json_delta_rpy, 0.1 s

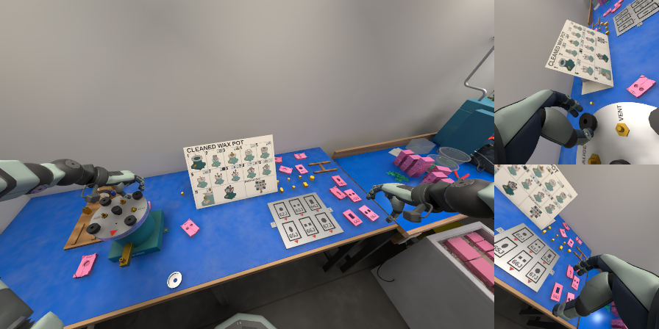R 442 -363 1078, 0 -1 -100, 98 17 0, 65, tips 13 1 105, 20 78 106, 6 78 106, -8 34 56. L 478 447 1019, -1 0 -100, -88 48 0, 32, tips 13 -18 104, 19 -62 105, 5 -63 105, -8 -34 55. Base. Camera 136 7 1500, 74 6 -67, 8 -100 0

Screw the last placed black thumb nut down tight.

{"left": {"position": {"x": 0.4, "y": 0.3, "z": 0.1}, "rotation": {"roll": 0.2, "pitch": -0.1, "yaw": 11.1}, "grip": 0.49}}
